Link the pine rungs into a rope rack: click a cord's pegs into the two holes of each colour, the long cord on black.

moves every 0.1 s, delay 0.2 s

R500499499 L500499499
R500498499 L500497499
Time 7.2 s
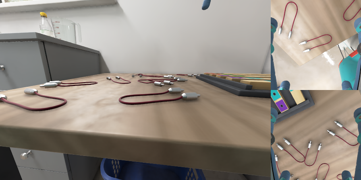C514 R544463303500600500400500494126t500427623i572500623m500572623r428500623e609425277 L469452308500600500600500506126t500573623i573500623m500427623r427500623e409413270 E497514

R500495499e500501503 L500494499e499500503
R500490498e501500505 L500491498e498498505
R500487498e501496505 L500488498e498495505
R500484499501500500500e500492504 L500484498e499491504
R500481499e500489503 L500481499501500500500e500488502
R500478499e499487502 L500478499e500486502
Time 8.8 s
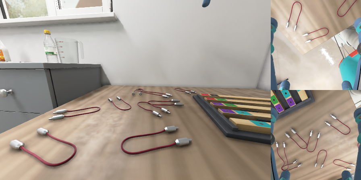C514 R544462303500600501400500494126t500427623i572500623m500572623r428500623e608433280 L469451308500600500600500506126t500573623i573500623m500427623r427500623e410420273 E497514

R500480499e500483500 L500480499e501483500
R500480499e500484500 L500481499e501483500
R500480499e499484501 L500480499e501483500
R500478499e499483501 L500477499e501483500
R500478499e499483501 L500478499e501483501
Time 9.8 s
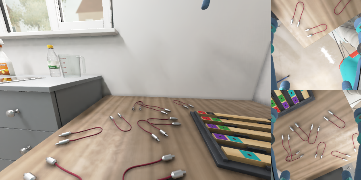C514 R544463304500600501400500494126t500427623i572500623m500572623r428500623e607436281 L468452309500600500600500506126t500573623i573500623m500427623r427500623e411423273 E497514

R500478500e499483501 L500479499e501482501
R500480499e499483501 L500480499e500482501
R500479499e499482501 L500479499e501482501
R500480499e499483501 L500479499e501482501
R500479499e499483501 L500479499e501483501
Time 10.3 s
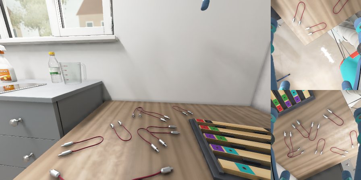C514 R544463304500600501400500494126t500427623i572500623m500572623r428500623e606438282 L469453309500600500600500506126t500573623i573500623m500427623r427500623e411424273 E497514

R500478499e499484502 L500479499e501483501
R500479499e499484502 L500480499e501483501
R500480499e499484502 L501480499e501483501
R500481499e500484502 L501480499e500483502
R500479499e499483502 L500478499499500500500e500482502
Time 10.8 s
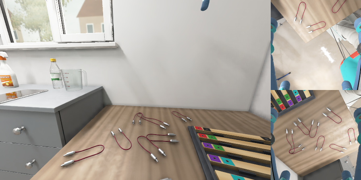C514 R544463304500600501400500494126t500427623i572500623m500572623r428500623e606440283 L468453309500600500600500506126t500573623i573500623m500427623r427500623e412426274 E497514

R500478499e499483502 L499478499e500482502
R500478499e499483502 L500478499e500482502
R500478499e499483502 L500478499e500482502
R500479499e499484503 L500480499e499483502
R500483499e500486503 L500483499e498485503
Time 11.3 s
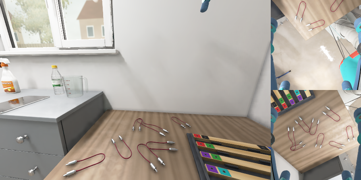C514 R544464304500600501400500494126t500427623i572500623m500572623r428500623e605443284 L469453309500600499600500506126t500573623i573500623m500427623r427500623e412428275 E497514

R500487499499500500500e500490503 L500486499e498488503
R500489499e499494503 L500489499e499493503
R500493499 L500493499e500498502
R500496499 Le500500501
hold
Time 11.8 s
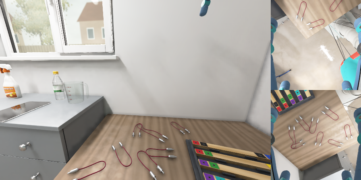C514 R544466305500600500400500494126t500427623i572500623m500572623r428500623e605446286 L468455309500600499600500506126t500573623i573500623m500427623r427500623e411431277 E497514

hold
hold
E495510
E483536
E467569
E453596
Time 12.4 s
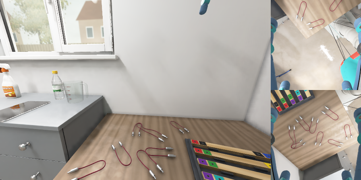C515 R543465305500600500400500493126t500427623i572500623m500572623r428500623e604446287 L468455309500600499600500507126t500573623i573500623m500427623r427500623e411431276 E496515

E447607
E452598
E465571
hold
hold
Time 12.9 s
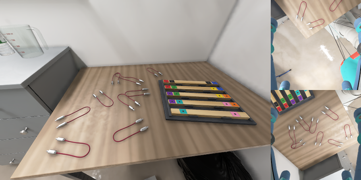C545 R521454317500600500406500467126t500427623i572500623m500572623r428500623e585434315 L448443301500600499595500533126t500573623i573500623m500427623r427500623e402420254 E481545

hold
hold
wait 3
E509496
E532485
E564471
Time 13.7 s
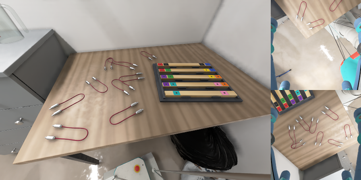C549 R519453318500600500407500464126t500427623i572500623m500572623r428500623e583433318 L446442300500600499594500535126t500573623i573500623m500427623r427500623e401418252 E480549

E597456
E623444
E639437
E642435
E633440
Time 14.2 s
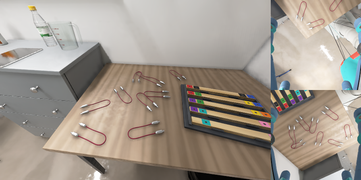C539 R548456303500600500400500500126t500427623i572500623m500572623r428500623e608436281 L474445313500600499600500500126t500573623i573500623m500427623r427500623e415422284 E501539

E611450
E579464
hold
hold
hold
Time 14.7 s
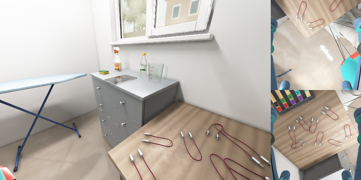C522 R584463255500600500422500563126t500427623i572500623m500572623r428500623e616443200 L531452309499600500578500437126t500573623i573500623m500427623r427500623e467428323 E539522

hold
hold
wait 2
E496502
E480510
E453523
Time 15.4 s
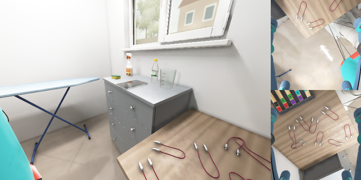C520 R585463250500600500426500567126t500427623i572500623m500572623r428500623e614444192 L536453307499600500574500432126t500573623i573500623m500427623r427500623e473429325 E543520

E422538
E392552
E368564
E352572
E344575
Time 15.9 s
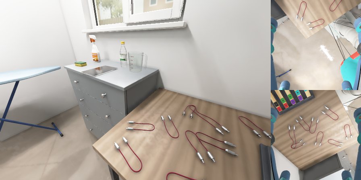C530 R572460279500600500407500537126t500427623i572500623m500572623r428500623e619440235 L506449315500600500593500462126t500573623i573500623m500427623r427500623e441425310 E522530

E346574
E357569
E377559
E406546
E439529
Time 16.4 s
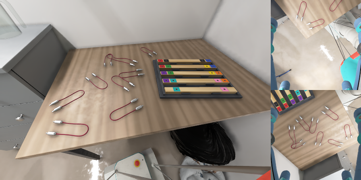C552 R512452320500600500409500458126t500427623i572500623m500572623r428500623e576432325 L441441296500600499591500542126t500573623i573500623m500427623r427500623e400417245 E476553

hold
hold
hold
hold
hold
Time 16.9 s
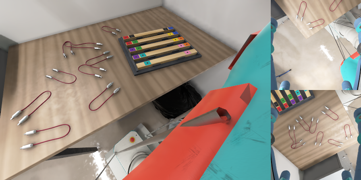C560 R488450322500600500424500435126t500427623i572500623m500572623r428500623e548430344 L426439280500600499576500565126t500573623i573500623m500427623r427500623e400415220 E460560

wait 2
B500500497
B500500489
B500500476
B500499463
R503498499 L503498500 B500498454
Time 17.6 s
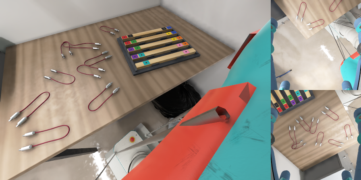C560 R488450322500600500424500435126t500427623i572500623m500572623r428500623e548430344 L425439280500600499576500565126t500573623i573500623m500427623r427500623e400415219 E460560

B500497446
B500495437
B500494430
R501499500 L501499500 B500491427
B500489427
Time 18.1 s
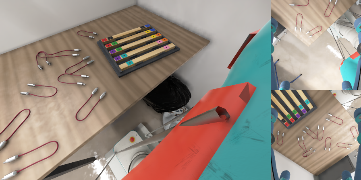C560 R488450322500600500424500435126t500427623i572500623m500572623r428500623e545430345 L426439280500600499576500565126t500573623i573500623m500427623r427500623e401415217 E460560

B501486427
R500499500 L500499500 B501483427
B501481431
B501478436
L500499499 B502476439
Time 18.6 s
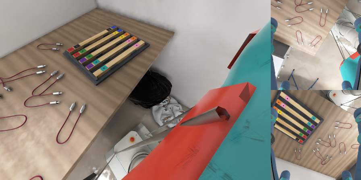C560 R488450322500600500424500435126t500427623i572500623m500572623r428500623e548430344 L426439280500600499576500565126t500573623i573500623m500427623r427500623e400415220 E460560

R500499500 B503474445
B504472455
B504470470
B504469484
R499498497 L499498497 B503468494
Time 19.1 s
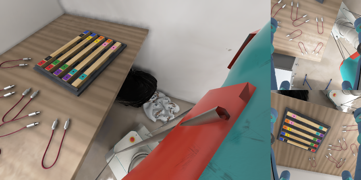C560 R488450322499600500424499435126t500427623i572500623m500572623r428500623e548430344 L426439280500600499576501565126t500573623i573500623m500427623r427500623e400415220 E460560

B505468504
R501498498 B511468517
L501499500 B518468542
B524469569
R495500500500499500500 L495501499 B528470587
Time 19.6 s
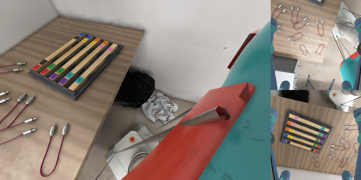C560 R488449322499600500424500435126t500427623i572500623m500572623r428500623e549430344 L426438280500600500576500565126t500573623i573500623m500427623r427500623e400415220 E460560

B530473595
B530476594
L501498500 B529479590
B526481584
B522483572
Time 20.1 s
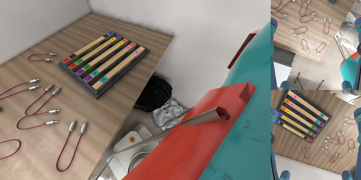C560 R488450322499600500425499434126t500427623i572500623m500572623r428500623e548430344 L426439280500600499576500565126t500573623i573500623m500427623r427500623e400415219 E460560

B516485556
B510486536
L503498498
R503498498
R503498499500501500500
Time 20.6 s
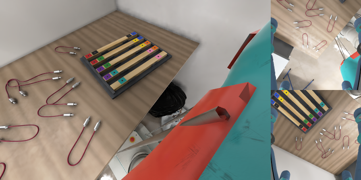C560 R488450322500600500425500434126t500427623i572500623m500572623r428500623e548430344 L426439280500600499576500565126t500573623i573500623m500427623r427500623e400415219 E460560

hold
hold
hold
hold
hold
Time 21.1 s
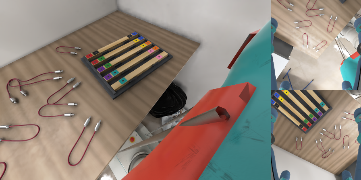C560 R488450322500600500424500435126t500427623i572500623m500572623r428500623e548430344 L426439280500600499576500565126t500573623i573500623m500427623r427500623e400415219 E460560

hold
B500500500
R500502500 L500502500
R502506498e499509501 L502506498e499512503
R501512499e499516500 L501512499e498520504
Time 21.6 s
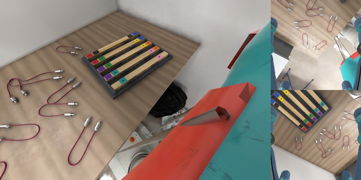C560 R488450322500600500424500435126t500427623i572500623m500572623r428500623e548430344 L426439280500600499576500565126t500573623i573500623m500427623r427500623e400415219 E460560

R499518501e499520500 L499518501e498524504
R500521500e501521501 L500521500e498525503
R502525498e502524502 L502525499e496528503
R502523498e501523502 L502523498e497526502
R501519500e500521501 L501519499e499523501
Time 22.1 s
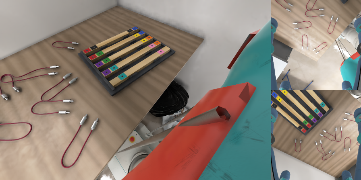C560 R488451322500600500424500435126t500427623i572500623m500572623r428500623e548431345 L426441280500600499576500565126t500573623i573500623m500427623r427500623e398418221 E460560

R500518500e500520500 L500518499e500521501
R500519499e500521500 L500519499e499522501
R501520499e499522501 L501519499e499522501
R501520499e500521501 L501520499e499521501
R501520499e500521501 L501520500e499521501
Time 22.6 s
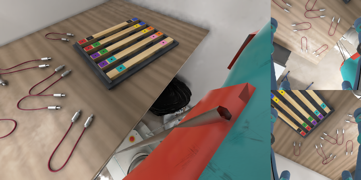C560 R488451322500600500424500435126t500427623i572500623m500572623r428500623e548431345 L426440280500600499576500565126t500573623i573500623m500427623r427500623e398419222 E460560

R501518499e499521501 L500518499e499520501
R501518499e499520501 L501518499e499520501
R500519499e500520501 L501519499e499520501
R500519500e499520501 L501519499e499521501
R501519500e499521501 L500519499e499521501
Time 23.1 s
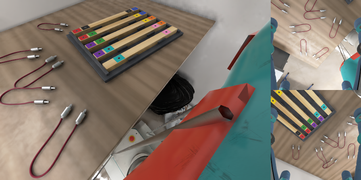C560 R488451322500600500424500435126t500427623i572500623m500572623r428500623e548430345 L426441280500600499576500565126t500573623i573500623m500427623r427500623e397418222 E460560

R501520499e499522502 L500520499e498522501
R501519499e499521501 L501519499e499520501
R501518499e499520501 L501518499e499520501
R501517498e499520501 L501517499e499520502
R501513499e498517500 L501513499e501517502
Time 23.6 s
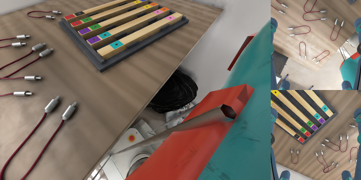C560 R488450322500600500424500435126t500427623i572500623m500572623r428500623e548430346 L426440280500600499576500565126t500573623i573500623m500427623r427500623e397418222 E460560

R501507499e499511500 L501507499e501511501
L501502498
hold
hold
hold
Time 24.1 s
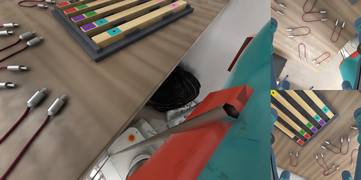C560 R488448322499600500424500435126t500427623i572500623m500572623r428500623e547429346 L426437279500600500576500565126t500573623i573500623m500427623r427500623e397417223 E460560

hold
E502499
E519486
R500499499 E549463
E582437
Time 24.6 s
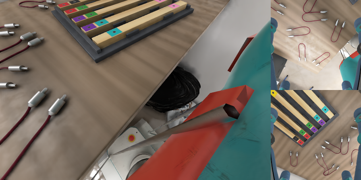C560 R489449322500600500424500435126t500427623i572500623m500572623r428500623e548429346 L426438280500600499576500565126t500573623i573500623m500427623r427500623e397417223 E460560

E605419
E611414
E598424
E567448
hold
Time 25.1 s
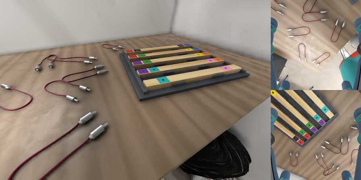C537 R534456311500600500402500482126t500427623i572500623m500572623r428500623e597437302 L459445306500600499598500518126t500573623i573500623m500427623r427500623e405425271 E490537

hold
hold
hold
hold
hold
